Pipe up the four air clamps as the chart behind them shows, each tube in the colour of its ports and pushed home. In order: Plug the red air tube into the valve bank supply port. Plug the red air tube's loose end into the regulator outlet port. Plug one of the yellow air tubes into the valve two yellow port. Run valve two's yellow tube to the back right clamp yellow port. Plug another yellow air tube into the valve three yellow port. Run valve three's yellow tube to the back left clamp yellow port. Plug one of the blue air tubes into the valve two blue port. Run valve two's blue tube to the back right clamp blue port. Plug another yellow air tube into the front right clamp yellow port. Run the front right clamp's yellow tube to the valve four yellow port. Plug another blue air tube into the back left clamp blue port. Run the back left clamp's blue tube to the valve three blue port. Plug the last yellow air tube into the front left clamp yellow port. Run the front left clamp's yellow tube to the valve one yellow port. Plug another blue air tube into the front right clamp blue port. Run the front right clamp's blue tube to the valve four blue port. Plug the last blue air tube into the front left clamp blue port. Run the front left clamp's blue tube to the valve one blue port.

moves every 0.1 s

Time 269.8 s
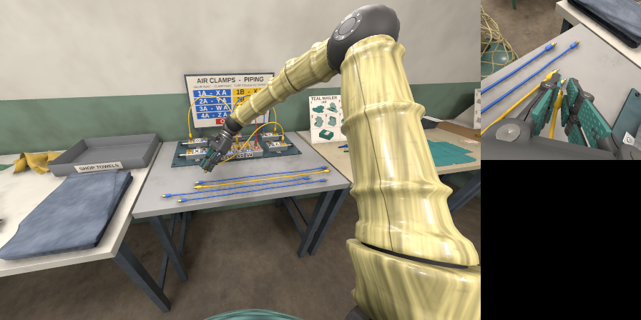C535 R461610396450573454432500574013e559499351 E482534

R499480500513497485500
R499481500513497486500
R499481499514497486500
R500481500514497486500
R499481500514497486500
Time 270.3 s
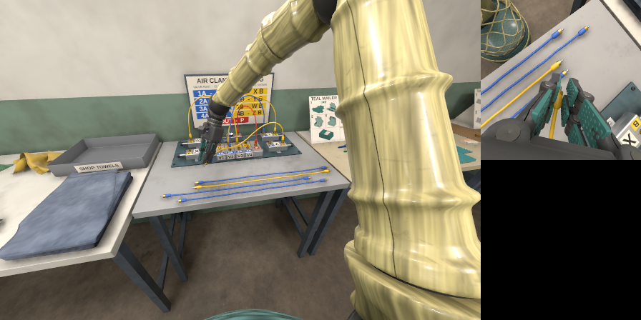C535 R461600396473593473428500570013e540481332 E482534

R499482500514497486500
R500482500514497486500
R501482500514497486500
R500483500515497486500
R501484501515497487500
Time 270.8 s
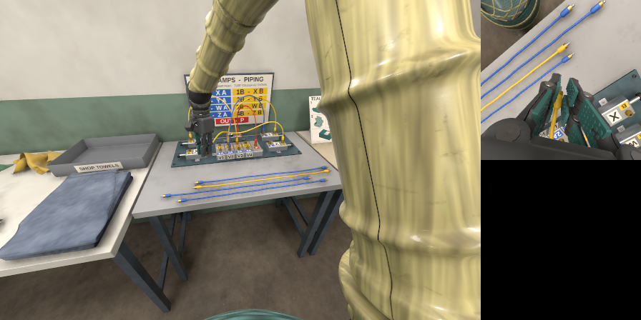C535 R461590396499600499424500566013e518472309 E482534

R504487505515497487500
R510490510515496487500e475497474
R516496518514494488500e492499490
R523502525514493489500e498501500
R530506533514492491500e495503502
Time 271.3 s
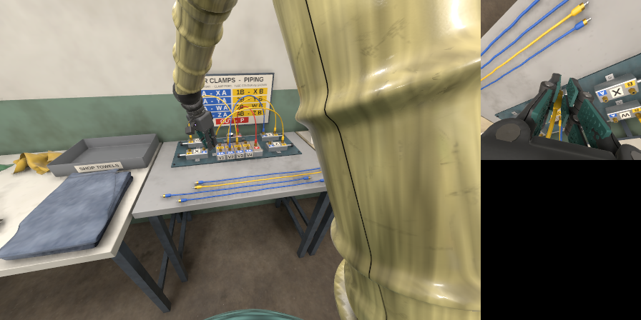C535 R468586404519594527419500558013e508470298 E482534

R533506537513491492500e493504504
R535506539508490495500e503504514
R536506542504490498500e517504524
R535507545502492499500e525507533
R532508546501495500500
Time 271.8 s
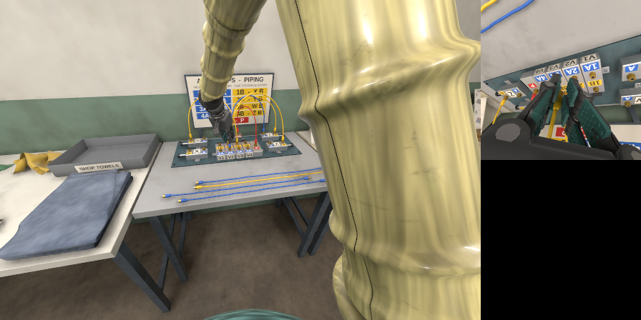C535 R486589426520588542410500543013e513473309 E482534

R528509548501497500500
R526511548e512519537
R524511549e510521537
R522511547
R521510543
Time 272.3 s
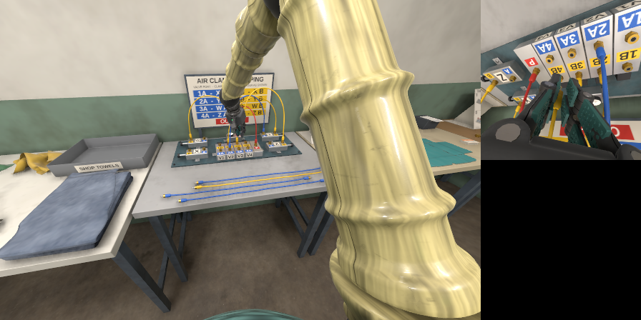C535 R500594453519588543409500541013e522483329 E482534

R518509537
R510505521
R503502506
hold
hold
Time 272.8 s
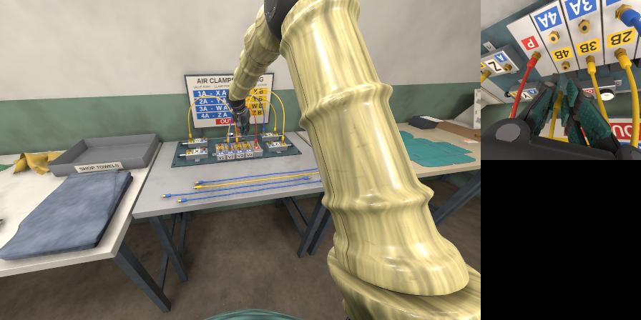C534 R504597463519588544409499541013e525488337 E482534

hold
R498513498499500501500
R496524496498499502500
R496527497
R498521498
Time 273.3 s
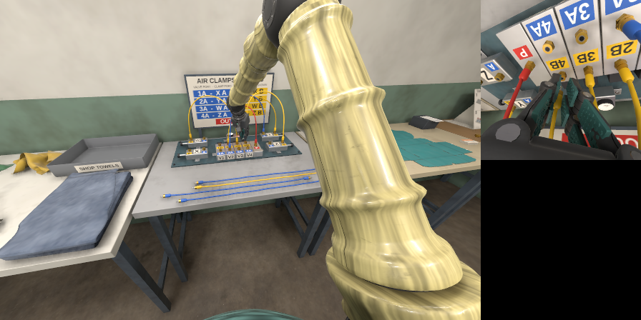C535 R503605462517589542408499540013e524491339 E482534

R499513498
R500508499
R500506500
R500505500
hold
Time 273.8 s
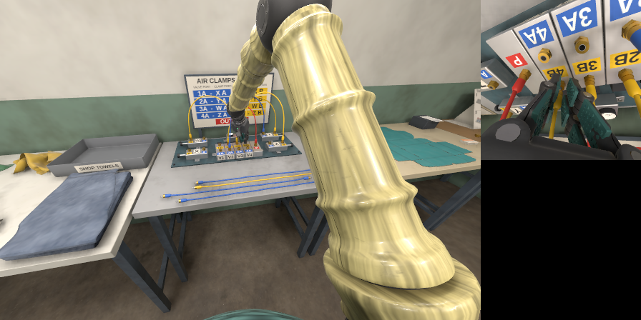C535 R503610462517589543408499540013e522493341 E482534

hold
hold
R500507500
R500513501
R501514502
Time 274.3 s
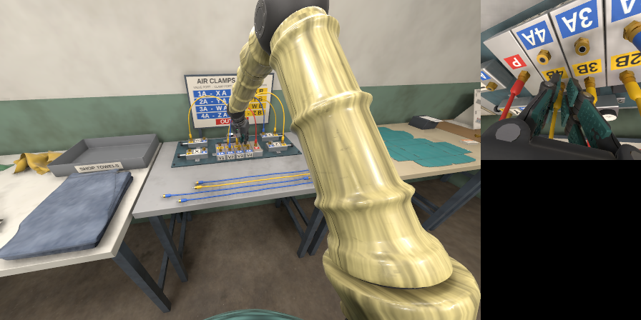C534 R503611462518588544408498540013e521493341 E482534

R501515502
R500515500
R500514499497500501500
R500513500
R501508501
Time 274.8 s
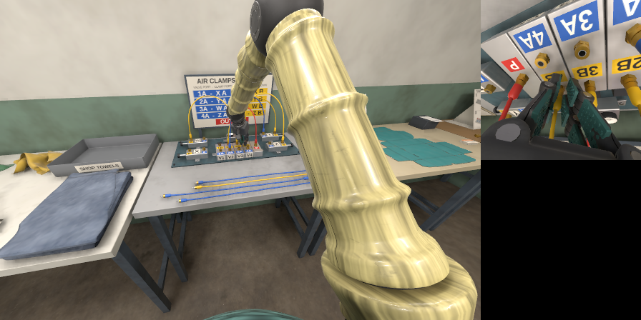C534 R503613462518588544408499540013e519494341 E482534

R500502501e512501505
R500497500
R500496500
R500496500
hold
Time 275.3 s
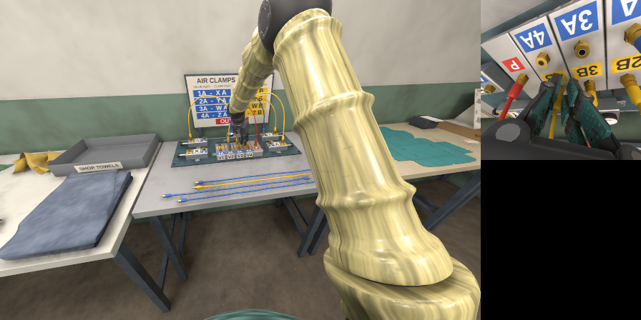C535 R503612461517589541408499540013e523494342 E482534

hold
R500499499500500500500
hold
hold
hold
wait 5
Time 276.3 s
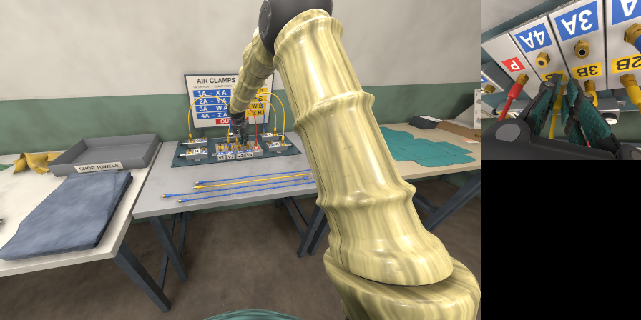C535 R503612461517589541408499540013e523494342 E482534

R500499500500500500514
hold
hold
hold
hold
hold
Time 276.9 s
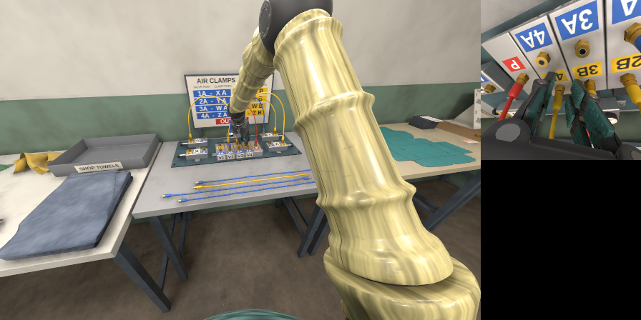C535 R503612462517589541408499540027e523494342 E482534

R495485490501500500500
R490471479
R485463467499502502500
R483467462496503505500
R483478463492505509500
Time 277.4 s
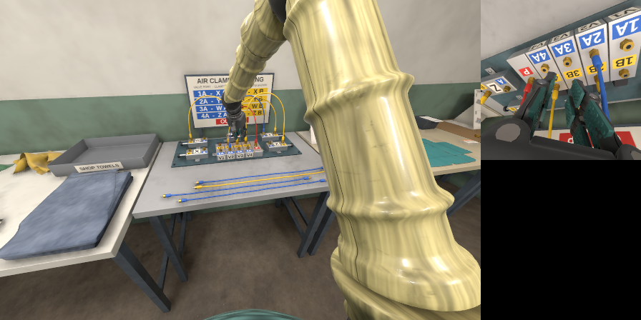C534 R497597447514591539410495543027e524483330 E482534

R485486466489507512500
R486491469488508514500e537491498
R486493471488509514500e539494501
R487494472488509514500e538497502
R488495472488508515500e537498502
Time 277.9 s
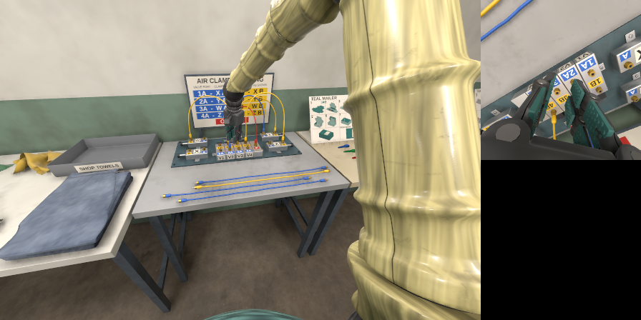C535 R490592430494598518421484559027e541478327 E482534

R490497471488508515500e537499502
R490498471488508515500e537501503
R490499471488508515500e538503503
R491499471488509514500e539504503
R491500472488509514500e538506504
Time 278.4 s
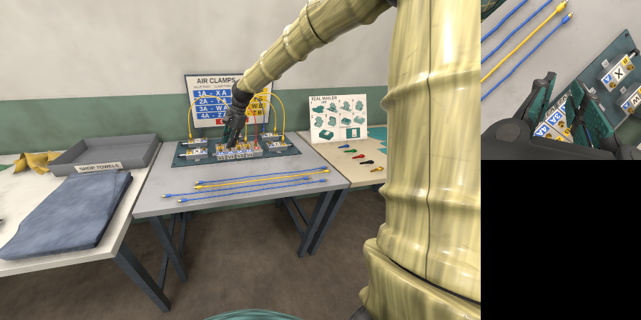C535 R485591415470595500436480574027e560478328 E482534

R490502473489508515500
R488506476488508515500
R485508479488508515500
R482512482489508514500
R480514483489508515500
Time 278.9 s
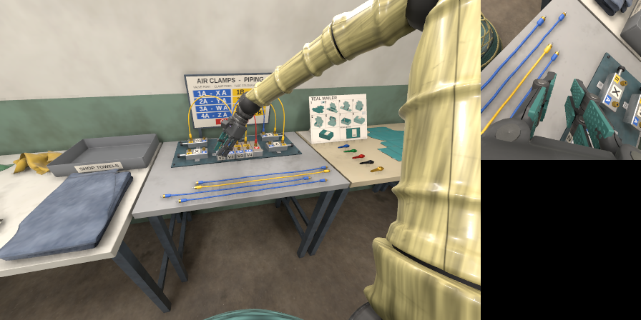C535 R477595403445583488454482587027e577484333 E482534

R480514484488509515500
R480516484488509515500
R479516484489508515500
R480517485489508515500
R480521485489508514500
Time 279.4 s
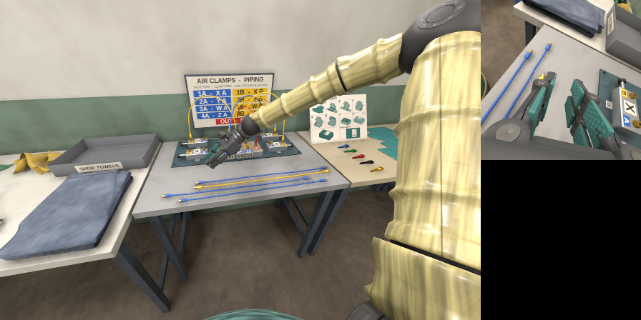C535 R466604394424562483472491596027e592500345 E482534

R481525487489508513500
R483530491492507511500
R486533495494505508500
R493522498
R498508500499501502500
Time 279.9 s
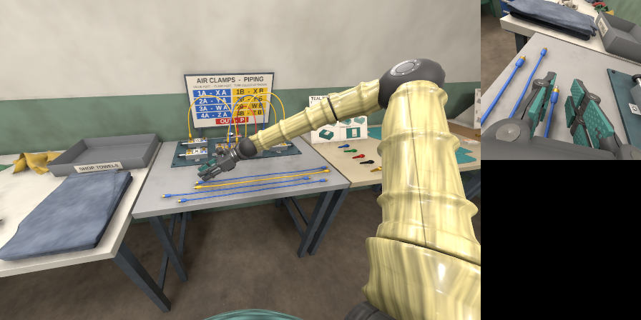C535 R459617390415549483481499598027e600522357 E482534

hold
hold
R491510497499500500494
R483518494
R485519495
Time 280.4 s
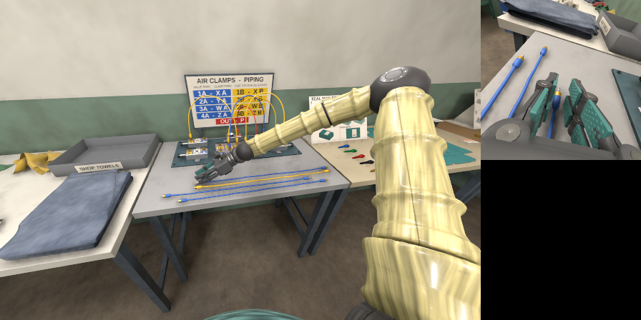C535 R455622389414549483481500598021e598526360 E482534

R492512497
R498505499
hold
hold
R501502500
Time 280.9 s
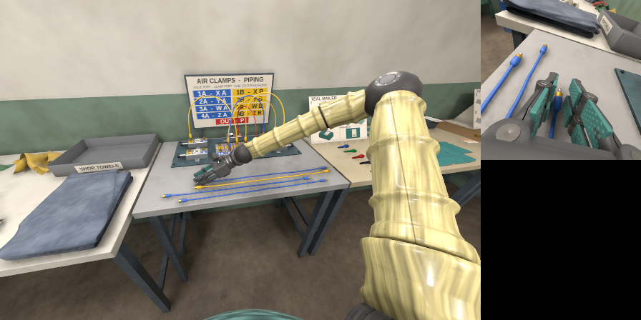C534 R454623389414548483481500598021e597529362 E482534

R502502500500500500490e504504500
R502502500500500500490e503503500
R502502501500500499490e501500500
R500502501500500499493e499499500
R500502500500500499493
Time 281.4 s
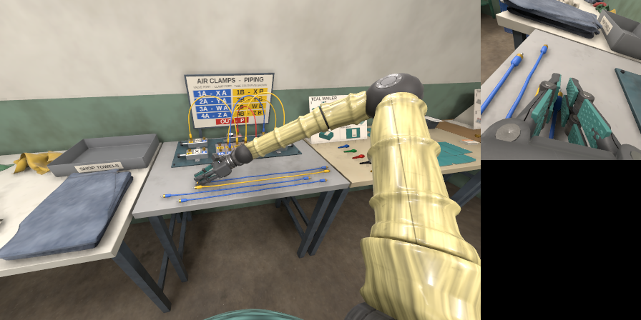C534 R454623389414548483481500598013e598530363 E482534

R500502500500500499494
R500500501
R496490501
R488479503501500498500
R472473506501500495500
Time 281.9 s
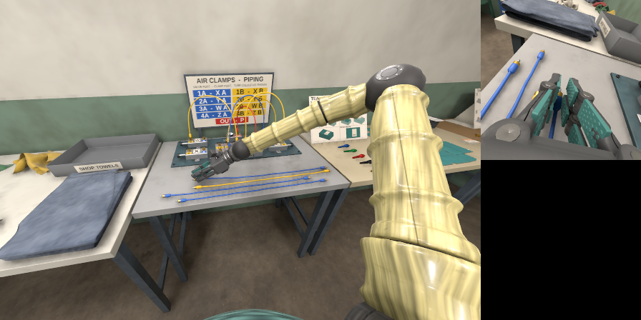C535 R450617390415550483481500598013e595525361 E482534

R457474509501500493500
R450478511502500492500
R449479512502500492500
R450480512502501492500
R449481512502501492500
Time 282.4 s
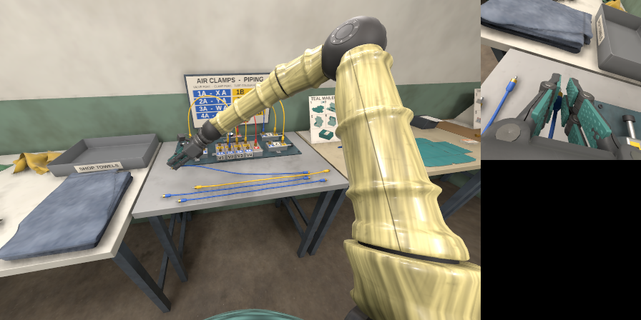C535 R423606395424563484480500598013e559505356 E482534

R449481512502501492500
R448480511502500492500
R449480512502500491500
R453480512502501490500e432492476
R467483511503501487500
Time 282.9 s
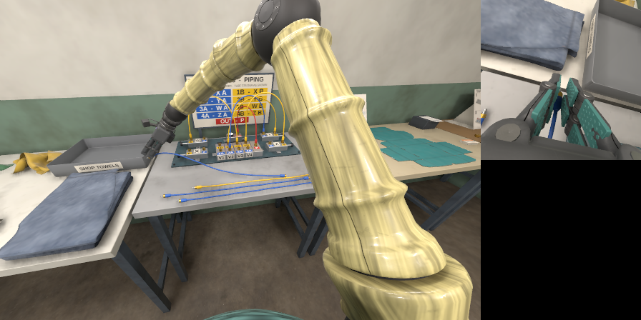C535 R397596401436576487480501598013e521497344 E482534

R484486509504500483500
R499488507505500481500
R507491506504500481500
R511493506504500481500
R511495506504500480500e470505483
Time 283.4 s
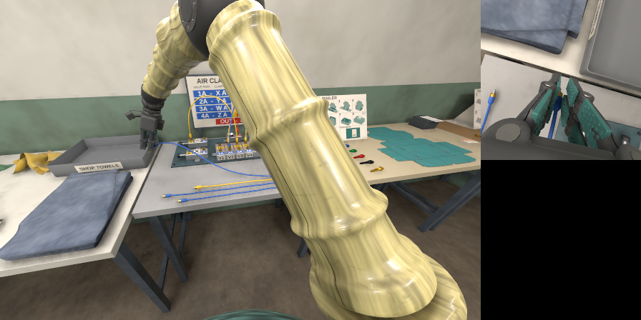C535 R397590405466594493480500598013e495494327 E482534

R511495506503501480500e479508493
R513496507503501480500e485511500
R515499508503500480500e488513505
R515502508504499480500e489515507
R516503508504500480500e490516509
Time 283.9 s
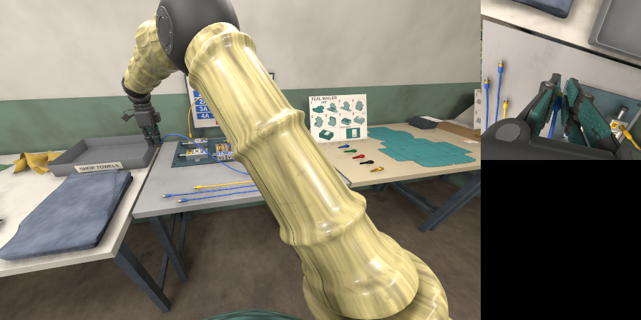C535 R404589409502600501481500598013e486500327 E482534

R517504508503500480500e491518511
R519504510503499481500e492518512
R522505511503498481500e495517513
R529505515504496481500e501515515
R534505521504493482500e506513516
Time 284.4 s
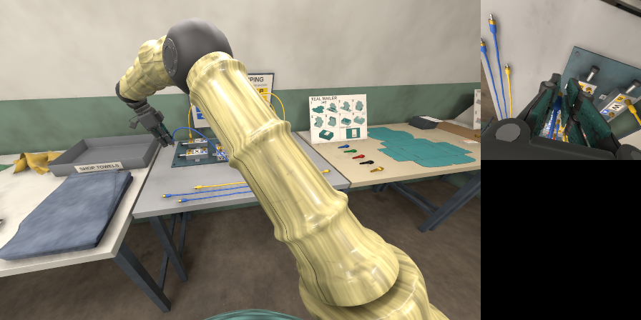C534 R416591416536593510476499597013e484508333 E482534

R530505532503489486500e505515517
R521503544502486491500e502519518
R509503550501485496500e499526520
R501503552501484498500e496533521
R497504553501484499500
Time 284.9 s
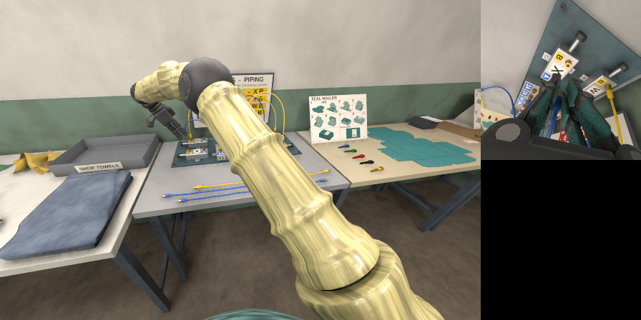C535 R422592441543588523452500588013e483521343 E482534

R498506553501483500500
R507507552501483500500
R517505550501484500500
R524505544500486501500
R528506538500489501500
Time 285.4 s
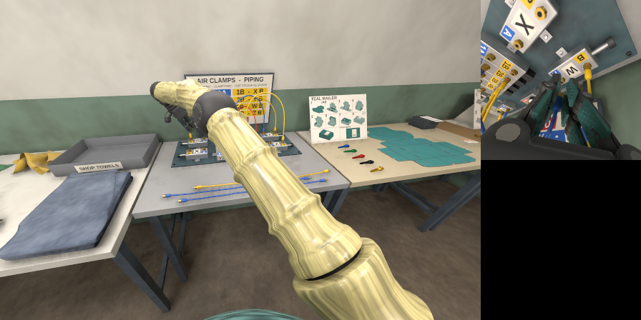C535 R429595467534588533430500572013e485538354 E482534

R529507534500491500500
R527507530501493500500
R516506518501496500500
hold
R500499499
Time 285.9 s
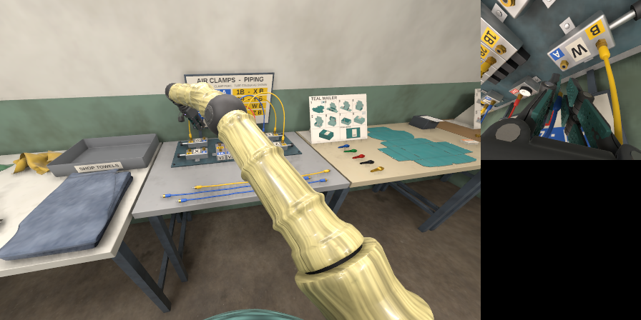C535 R437597477532587537425499566013e491541359 E482534

hold
hold
R498514497496500502500
R495527494493499503500
R496529496495499503500e505512508
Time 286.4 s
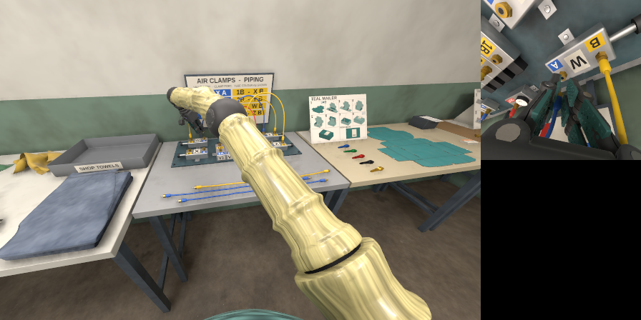C535 R436604475529590532424502565013e491544360 E482534

R499521498497500502500
R500513498
R500509499
R500506500
R500505500
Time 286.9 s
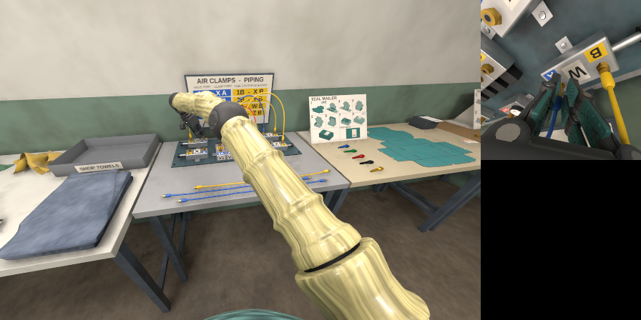C534 R436610475528591531424501565013e492547362 E482534

R500506500
hold
hold
R500500500
R500496500
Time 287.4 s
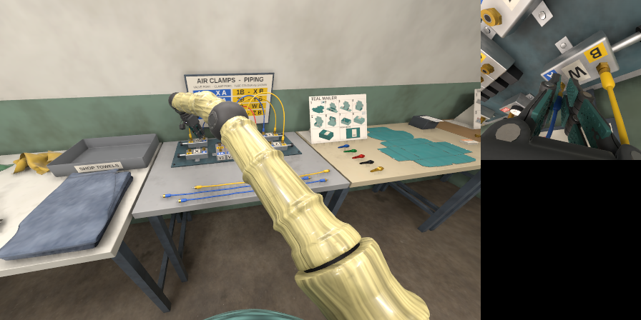C535 R436609475528591530424502565013e492547362 E482534

R501495500
hold
hold
hold
R500499500501500499500
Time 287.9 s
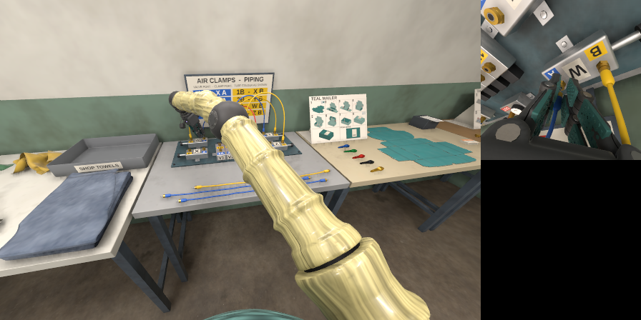C535 R436608475528591530424502565013e492546362 E482534

R500500501
R500503501
R500506500
R500506499
R500505499
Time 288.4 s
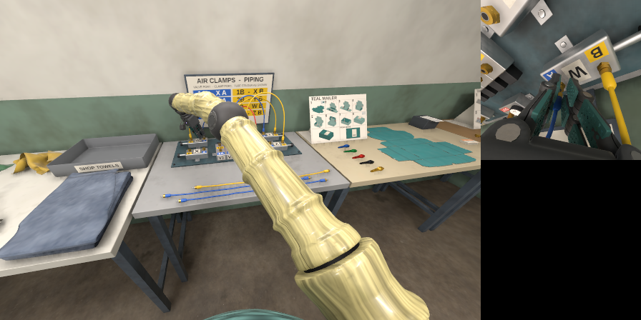C535 R436610475529591531424501565013e492547362 E482534

hold
hold
hold
R500508501
R501513501
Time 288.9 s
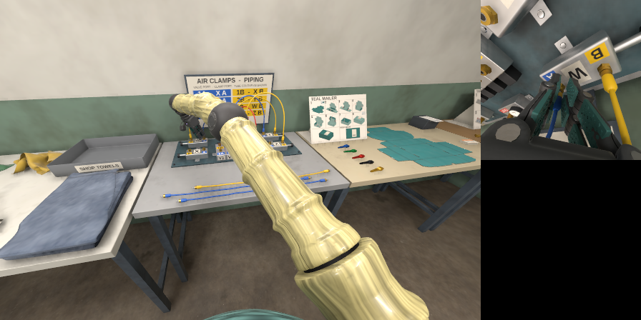C534 R436611476529591531424501565013e492547362 E482534

R501515502
R501516502
R500516501
R499514499
R499512500
